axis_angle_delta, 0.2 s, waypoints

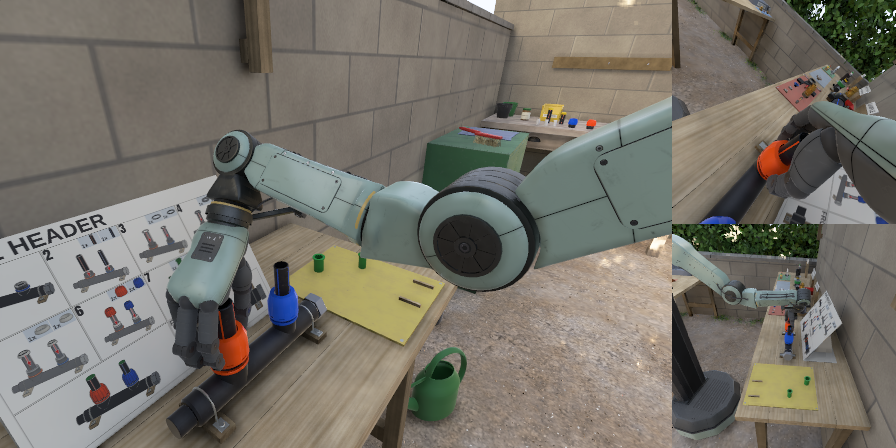R 661 196 109, -1 0 -100, -44 90 0, 54, tips 19 17 149, 31 91 150, 8 90 150, -13 48 80. Base. Camera 287 359 475, 63 -65 -43, -71 -70 2

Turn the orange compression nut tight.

position: 0.0 -0.1 0.0; rotation: 0.00 0.00 -1.00 17.0; gripper: 3.8; thumb: 0.1 1.0 -0.1; index: -0.1 -0.3 -0.1; middle: 0.0 -0.2 -0.1; ring: 0.0 0.0 -0.3
base: 0.0 0.0 0.0
